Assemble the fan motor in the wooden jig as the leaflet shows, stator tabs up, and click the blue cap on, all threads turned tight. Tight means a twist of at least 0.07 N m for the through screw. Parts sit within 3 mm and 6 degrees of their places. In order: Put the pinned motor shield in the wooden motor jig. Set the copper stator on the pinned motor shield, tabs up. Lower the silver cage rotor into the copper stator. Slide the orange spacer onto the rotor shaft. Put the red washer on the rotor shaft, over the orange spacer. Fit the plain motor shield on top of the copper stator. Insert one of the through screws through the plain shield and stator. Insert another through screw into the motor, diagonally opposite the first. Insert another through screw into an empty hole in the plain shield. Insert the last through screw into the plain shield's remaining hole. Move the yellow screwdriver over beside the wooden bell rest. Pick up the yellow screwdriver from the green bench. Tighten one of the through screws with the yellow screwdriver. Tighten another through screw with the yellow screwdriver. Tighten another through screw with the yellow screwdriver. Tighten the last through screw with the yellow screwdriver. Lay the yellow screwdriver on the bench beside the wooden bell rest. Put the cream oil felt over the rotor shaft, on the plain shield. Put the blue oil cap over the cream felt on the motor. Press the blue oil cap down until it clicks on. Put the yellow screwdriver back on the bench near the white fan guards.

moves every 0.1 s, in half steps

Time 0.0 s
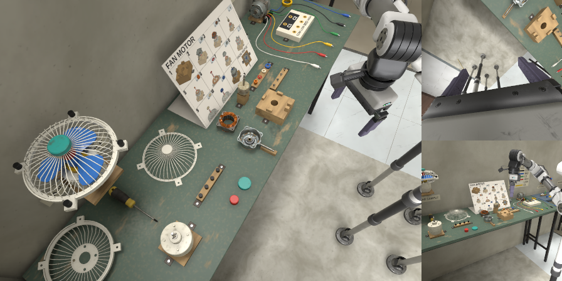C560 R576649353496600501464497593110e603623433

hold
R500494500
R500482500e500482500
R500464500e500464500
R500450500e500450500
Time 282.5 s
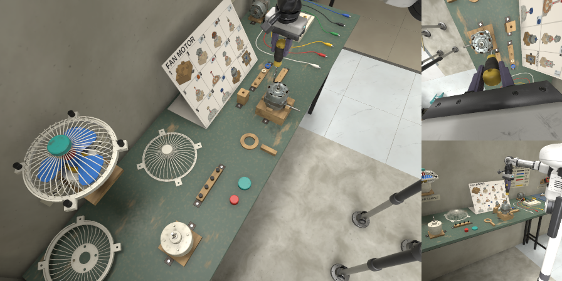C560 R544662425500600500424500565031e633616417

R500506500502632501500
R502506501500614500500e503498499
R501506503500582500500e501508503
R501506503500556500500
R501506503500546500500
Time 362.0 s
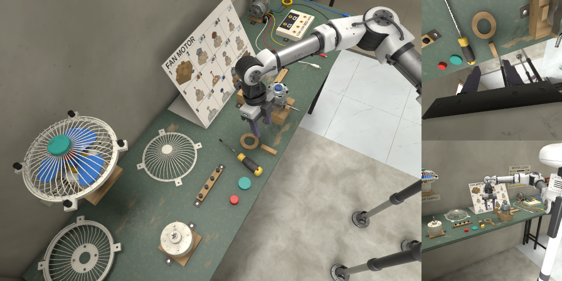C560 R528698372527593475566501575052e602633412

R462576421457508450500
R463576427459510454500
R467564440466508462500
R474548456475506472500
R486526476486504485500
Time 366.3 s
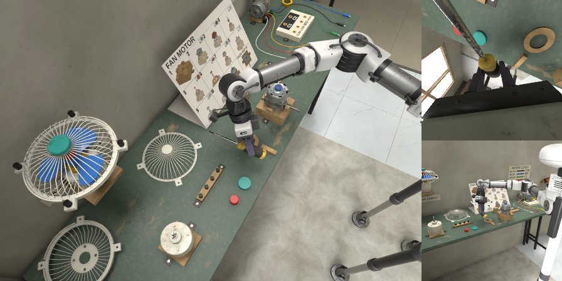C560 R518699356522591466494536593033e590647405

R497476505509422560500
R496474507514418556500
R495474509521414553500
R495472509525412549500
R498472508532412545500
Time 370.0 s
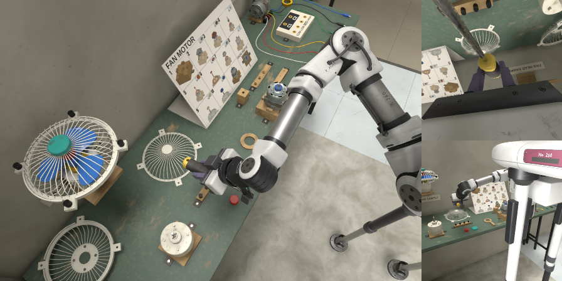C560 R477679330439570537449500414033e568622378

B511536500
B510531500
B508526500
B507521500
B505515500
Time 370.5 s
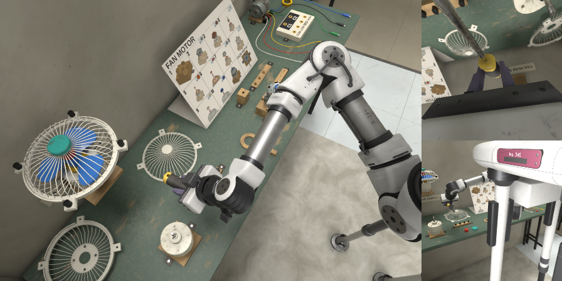C560 R465679320439570537449500414033e556622368

B503509500
hold
hold
hold
hold
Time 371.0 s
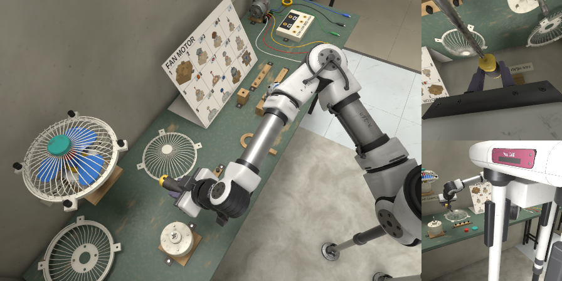C560 R463679318438570537449500414033e554622367

hold
R482514508501494503500
R461528517503486506500
R439546527505476512500
R425556531506470515500
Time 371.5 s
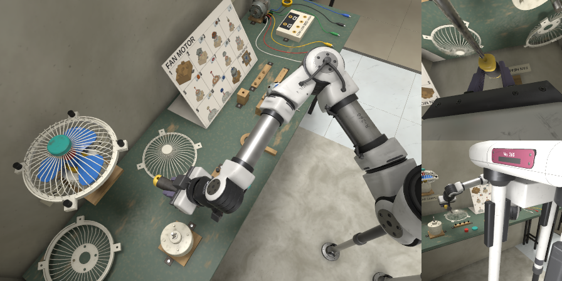C560 R456684321433566533456500410033e554626368

R417562533505470516500
R416564531506470515500
R415564525504474514500
R412564517505478512500
R409564506502484508500
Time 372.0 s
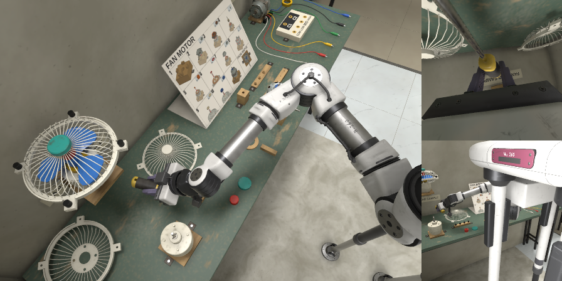C560 R435700328420557518478500403033e552641370

R410564497502490505500
R415562496498506499500
R421560497497520494500
R433552497497530489500
R446544497496534486500
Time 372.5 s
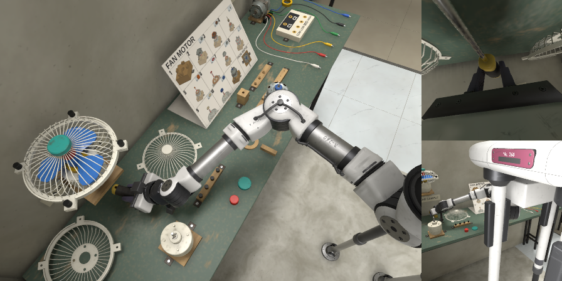C560 R414715328422558523471500404033e534653358

R463538500494536485500
R476532502495534488500
R487526502496528491500
R492518502497522494500
R496508502498512496500
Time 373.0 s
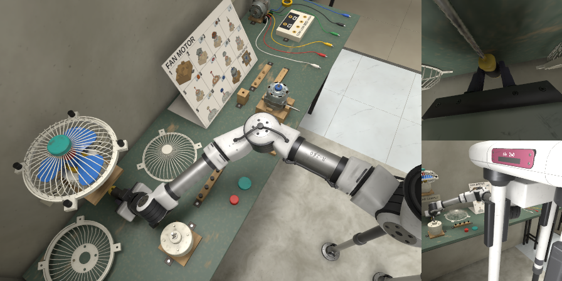C560 R409723328437567540447500415033e523658346

R500504500
hold
hold
hold
R500502500
R500506500
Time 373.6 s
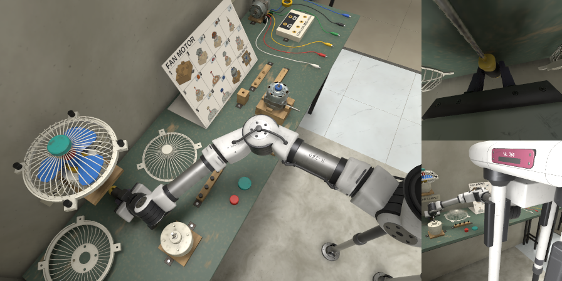C560 R409724328438567540446500416033e522658345

R500510500
R498512499
R500510500
R500500500
hold
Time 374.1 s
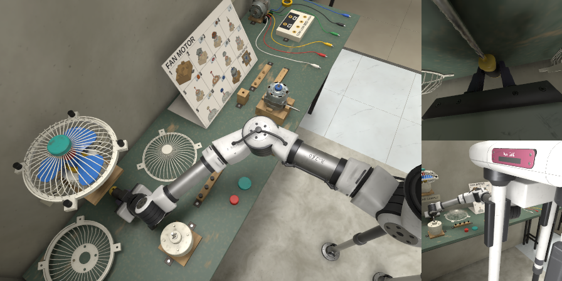C560 R408725328438567540446500416033e522659345

hold
hold
hold
hold
R500500500500500500524
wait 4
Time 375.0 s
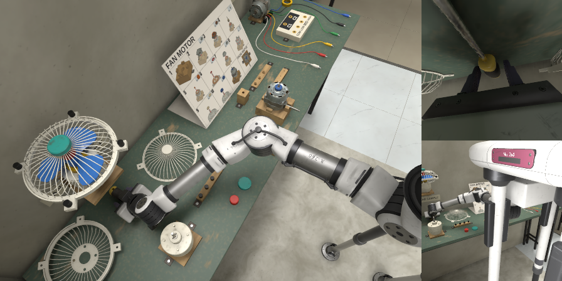C560 R408725328438567540446500416056e522659345

hold
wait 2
R504490498502494501500
R508480498502484504500
R513466498504474509500
R520460497505466512500
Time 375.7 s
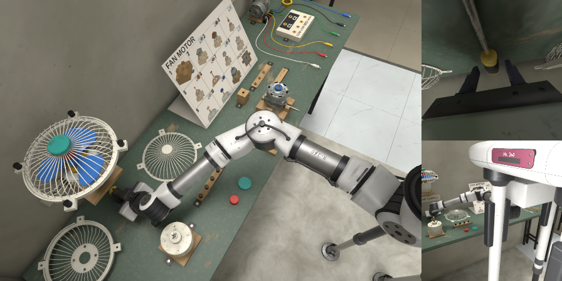C560 R410721328432564535454500411057e525656349

R531456497506464515500
R546456501506464515500
R564448501504470514500
R579440503502476508500
R588434504
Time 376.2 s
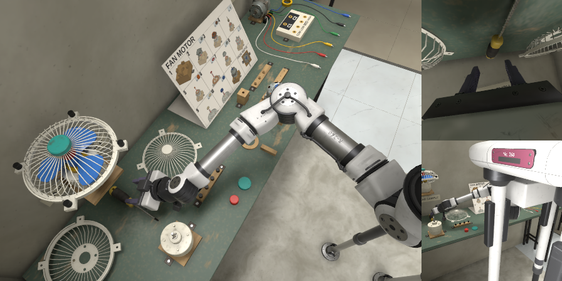C560 R423709328418555517480500402057e543648365

R590434503499500497500
R591434494498510495500
R590434487498516492500
R589434477497518489500
R587434471496520486500
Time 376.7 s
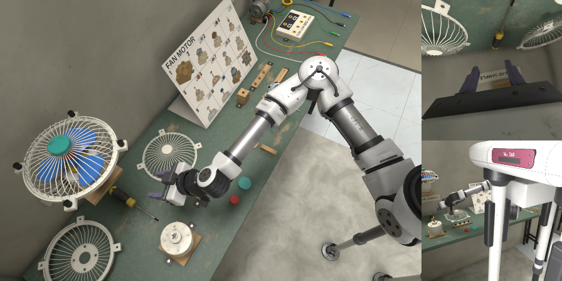C560 R445692326422559521473500404057e557633371

R588436467496522486500
R585438468496522486500
R571448471497518489500e509456489
R554460478498514492500e505484496
R529480489498510495500e498502499
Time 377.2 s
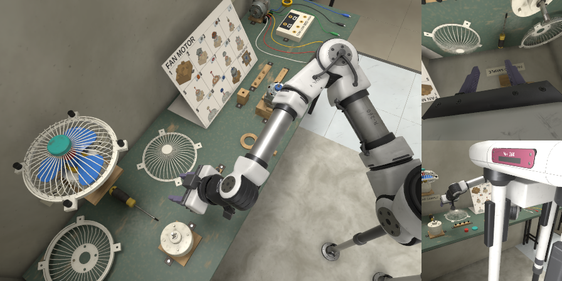C560 R465678318432566531459500409057e560621369

R509492496e497504501
hold
hold
R500500500
hold
